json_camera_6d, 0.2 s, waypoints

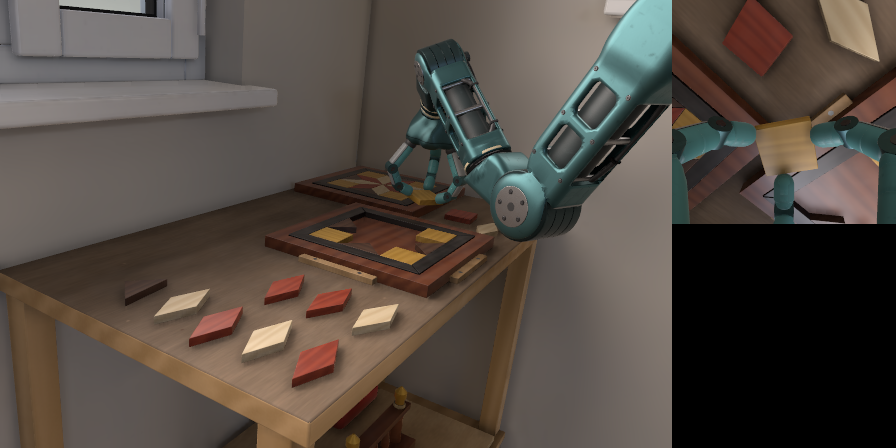R 156 -52 1037, -10 91 40, -31 35 -88, 51, tips 0 -35 141, 29 17 141, -27 16 138. Base. Camera 308, 8 -95 -30
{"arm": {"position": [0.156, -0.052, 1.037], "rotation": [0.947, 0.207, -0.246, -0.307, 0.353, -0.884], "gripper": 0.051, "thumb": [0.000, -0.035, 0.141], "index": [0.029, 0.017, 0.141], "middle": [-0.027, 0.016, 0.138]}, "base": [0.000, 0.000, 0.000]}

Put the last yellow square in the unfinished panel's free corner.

{"arm": {"position": [0.102, -0.043, 1.008], "rotation": [0.994, 0.109, 0.020, -0.027, 0.414, -0.910], "gripper": 0.036, "thumb": [0.000, -0.030, 0.140], "index": [0.023, 0.013, 0.139], "middle": [-0.022, 0.013, 0.136]}, "base": [0.000, 0.000, 0.000]}
